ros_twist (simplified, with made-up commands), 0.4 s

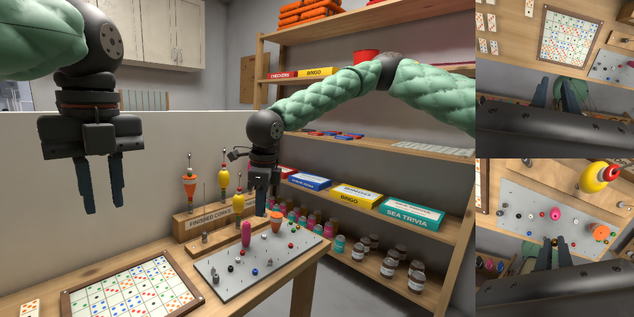R 598 71 133, 0 0 -100, 59 -81 0, 12. L 568 411 256, 0 0 -100, 5 -100 0, 24. Camera 215 438 401, 77 -58 -25, -60 -80 3

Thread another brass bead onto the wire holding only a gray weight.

right_twist: {linear: {x: 0.106, y: 0.107, z: 0.134}, angular: {x: -0.01, y: -0.01, z: -0.68}}
right_gripper: {position: 0.000}
left_twist: {linear: {x: 0.000, y: 0.000, z: 0.000}, angular: {x: 0.00, y: 0.00, z: 0.00}}
left_gripper: {position: 0.024}
